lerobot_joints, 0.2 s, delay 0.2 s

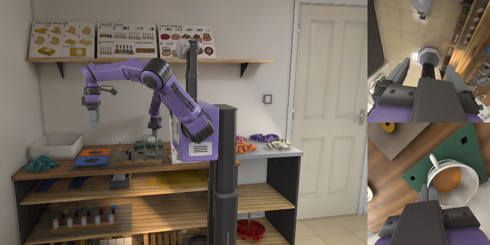R joints 146 59 -65 59 32 -67 -132, 181 -804 924, 0 0 -100, 91 -42 0, 6. L joints 145 19 51 84 -5 -104 77, 499 98 1208, 0 0 -100, 0 -100 0, 94. Torso joints 779. Base. Camera 320 1323 1417, -17 -97 -17, -99 17 0
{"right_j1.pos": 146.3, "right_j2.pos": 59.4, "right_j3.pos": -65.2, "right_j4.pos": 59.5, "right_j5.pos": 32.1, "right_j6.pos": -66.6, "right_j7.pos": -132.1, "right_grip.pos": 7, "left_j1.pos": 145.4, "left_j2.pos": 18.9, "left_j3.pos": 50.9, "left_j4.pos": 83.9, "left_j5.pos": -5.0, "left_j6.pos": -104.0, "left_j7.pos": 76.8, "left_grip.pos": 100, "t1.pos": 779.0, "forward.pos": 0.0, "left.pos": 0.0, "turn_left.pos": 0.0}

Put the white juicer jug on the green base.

{"right_j1.pos": 146.2, "right_j2.pos": 59.6, "right_j3.pos": -65.0, "right_j4.pos": 59.3, "right_j5.pos": 32.0, "right_j6.pos": -66.6, "right_j7.pos": -132.5, "right_grip.pos": 32, "left_j1.pos": 145.3, "left_j2.pos": 18.8, "left_j3.pos": 50.9, "left_j4.pos": 83.8, "left_j5.pos": -4.9, "left_j6.pos": -104.1, "left_j7.pos": 76.8, "left_grip.pos": 100, "t1.pos": 778.9, "forward.pos": 0.0, "left.pos": 0.0, "turn_left.pos": 0.0}
